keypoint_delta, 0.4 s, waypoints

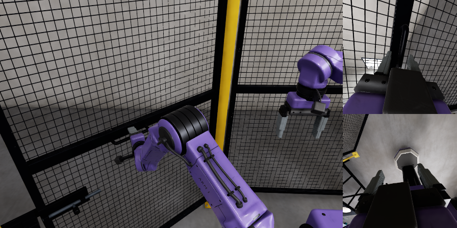R 362 425 579, 0 100 0, 100 0 -6, 94. L -173 595 812, -37 17 91, 11 98 -14, 46. Camera 1569, -1 52 85, 100 2 0

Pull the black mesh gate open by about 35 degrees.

R500500500 L500501500495456507504545494
